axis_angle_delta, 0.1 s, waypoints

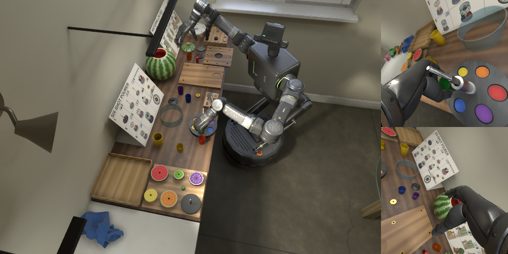R 432 -350 321, 0 0 -100, 100 0 0, 96, tips 15 -12 123, 21 106 124, 4 106 125, -13 107 122, -28 104 102. L 585 100 67, 0 0 -100, -100 10 0, 23, tips 15 -19 124, 15 -69 126, 7 -45 62, -10 -42 56, -22 -42 51. Base. Camera 982 817 1314, -23 -50 -83, -89 46 -3

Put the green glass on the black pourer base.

right position: 0.0 0.0 0.0; rotation: -0.78 -0.61 0.14 0.1
left position: 0.2 0.0 2.1; rotation: -0.06 -0.94 -0.32 0.2; gripper: 2.7; thumb: 0.0 0.3 0.0; index: 0.0 -0.2 0.0; middle: 0.0 0.0 0.0; ring: 0.0 0.0 0.0; little: 0.1 0.1 0.1
base: 0.0 0.0 0.0
